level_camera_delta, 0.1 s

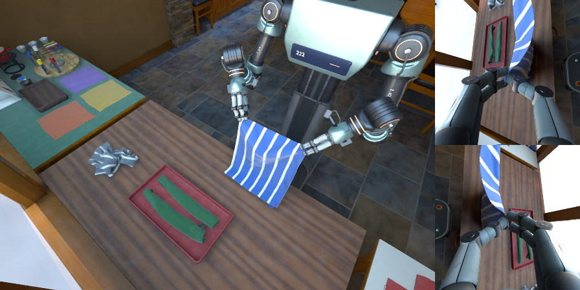R 99 588 602, 17 70 -69, -53 -53 -67, 0, tips 0 -8 144, 12 6 145, -12 9 146. L 300 588 447, -71 70 -1, 52 54 66, 0, tips 0 4 142, 12 -6 144, -12 -6 145. Base. Camera 1724, 0 78 62, 100 0 0

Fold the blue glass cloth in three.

R500500500500500500501t500518490i500487494m500485493 L500500500500500500500t500487493i500511495m500512495 B500500500
